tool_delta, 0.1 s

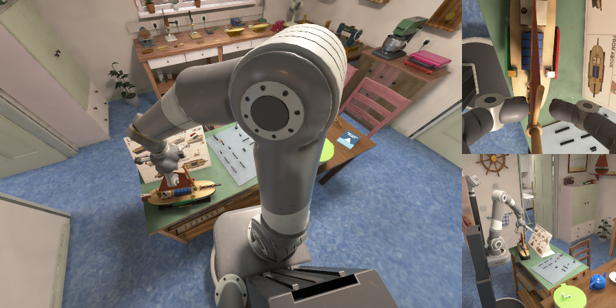R -238 593 320, -2 100 6, -17 -7 98, 20, tips 0 -23 158, 30 124 157, 0 21 160, -30 125 157. Camera 872, 0 82 58, 100 0 0

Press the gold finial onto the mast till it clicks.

R500502457500500500505t500497500i500499500m500503500r500500499
